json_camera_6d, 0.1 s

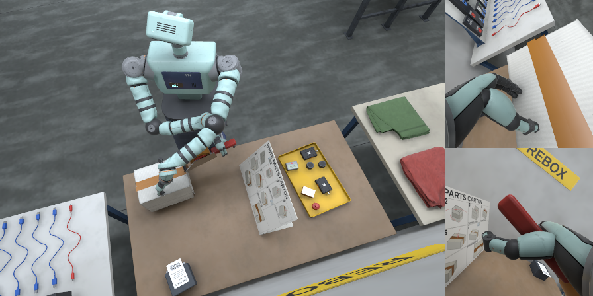R 19 40 1330, 36 75 55, 17 53 -83, 3, tips 68 16 84, 19 32 58, 5 31 57. L -282 192 1306, 18 19 96, 66 -75 2, 58, tips 13 -3 105, 18 -73 106, 3 -73 105. Base. Camera 1480, -2 -43 -90
{"right": {"position": [0.019, 0.040, 1.330], "rotation": [0.916, -0.396, -0.061, 0.172, 0.526, -0.833], "gripper": 0.003, "thumb": [0.068, 0.016, 0.084], "index": [0.019, 0.032, 0.058], "middle": [0.005, 0.031, 0.057]}, "left": {"position": [-0.282, 0.192, 1.306], "rotation": [-0.730, -0.630, 0.263, 0.658, -0.753, 0.022], "gripper": 0.058, "thumb": [0.013, -0.003, 0.105], "index": [0.018, -0.073, 0.106], "middle": [0.003, -0.073, 0.105]}, "base": [0.000, 0.000, 0.000]}

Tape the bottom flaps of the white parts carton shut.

{"right": {"position": [0.042, 0.047, 1.363], "rotation": [0.933, -0.359, 0.026, 0.221, 0.514, -0.829], "gripper": 0.005, "thumb": [0.068, 0.016, 0.083], "index": [0.020, 0.034, 0.055], "middle": [0.001, 0.034, 0.052]}, "left": {"position": [-0.278, 0.193, 1.313], "rotation": [-0.732, -0.630, 0.261, 0.653, -0.758, 0.001], "gripper": 0.063, "thumb": [0.013, -0.003, 0.105], "index": [0.018, -0.078, 0.105], "middle": [0.004, -0.079, 0.107]}, "base": [0.000, 0.000, -0.001]}
